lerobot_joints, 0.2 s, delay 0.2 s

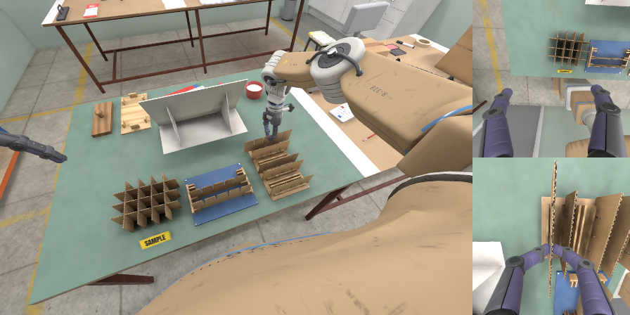R joints 84 20 -128 38 -59 28 -58, 489 -373 100, -4 1 -100, -100 9 4, 0, tips 0 -7 146, 0 7 146. L joints 141 26 -126 101 -72 41 -113, 384 255 415, 0 0 -100, 0 -100 0, 126, tips 0 75 146, 0 -74 147. Torso joints 598. Base. Head -25 55. Camera 84 -31 677, 52 -24 -82, -42 -91 0
{"right_j1.pos": 83.9, "right_j2.pos": 20.1, "right_j3.pos": -128.5, "right_j4.pos": 37.7, "right_j5.pos": -59.3, "right_j6.pos": 28.3, "right_j7.pos": -58.2, "right_grip.pos": 0, "right_thumb_x.pos": 0.0, "right_thumb_y.pos": -7.3, "right_thumb_z.pos": 145.7, "right_index_x.pos": 0.0, "right_index_y.pos": 7.1, "right_index_z.pos": 146.0, "left_j1.pos": 141.1, "left_j2.pos": 26.1, "left_j3.pos": -125.8, "left_j4.pos": 101.4, "left_j5.pos": -72.1, "left_j6.pos": 41.4, "left_j7.pos": -112.5, "left_grip.pos": 100, "left_thumb_x.pos": 0.0, "left_thumb_y.pos": 74.6, "left_thumb_z.pos": 146.0, "left_index_x.pos": 0.0, "left_index_y.pos": -74.0, "left_index_z.pos": 146.6, "t1.pos": 598.4, "forward.pos": 0.0, "left.pos": 0.0, "turn_left.pos": 0.0, "pan.pos": -24.9, "tilt.pos": 55.0}

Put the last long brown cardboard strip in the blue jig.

{"right_j1.pos": 92.7, "right_j2.pos": 24.1, "right_j3.pos": -119.0, "right_j4.pos": 57.7, "right_j5.pos": -68.7, "right_j6.pos": 18.4, "right_j7.pos": -49.1, "right_grip.pos": 0, "right_thumb_x.pos": 0.0, "right_thumb_y.pos": 7.0, "right_thumb_z.pos": 138.1, "right_index_x.pos": 0.0, "right_index_y.pos": -14.0, "right_index_z.pos": 134.9, "left_j1.pos": 141.0, "left_j2.pos": 26.1, "left_j3.pos": -125.9, "left_j4.pos": 101.4, "left_j5.pos": -72.1, "left_j6.pos": 41.4, "left_j7.pos": -112.6, "left_grip.pos": 100, "left_thumb_x.pos": 0.0, "left_thumb_y.pos": 74.6, "left_thumb_z.pos": 146.0, "left_index_x.pos": 0.0, "left_index_y.pos": -74.0, "left_index_z.pos": 146.6, "t1.pos": 598.4, "forward.pos": 0.0, "left.pos": 0.0, "turn_left.pos": 0.0, "pan.pos": -24.9, "tilt.pos": 54.9}
